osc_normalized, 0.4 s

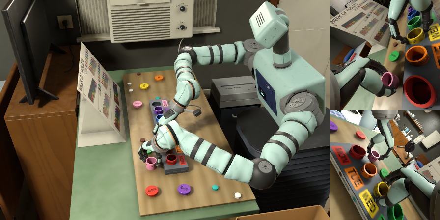R 571 91 50, 0 0 -100, 96 26 0, 36, tips 12 15 104, 18 65 105, 3 64 105. L 644 204 38, 0 0 -100, -71 71 0, 37, tips 13 -14 105, 18 -64 105, 4 -64 105. Base. Camera 734 1069 871, -13 -81 -57, -99 17 -1

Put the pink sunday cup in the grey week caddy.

[0.005, -0.079, 0.147, 0.000, 0.000, 0.000, -0.29, 0.000, -0.050, 0.000, 0.001, 0.042, 0.000, 0.000, 0.041, 0.000, 0.000, 0.000, 0.000, 0.000, 0.000, 0.000, 0.57, 0.006, -0.096, -0.028, -0.003, 0.070, -0.015, -0.001, 0.041, -0.009, 0.000, 0.000, 0.000]
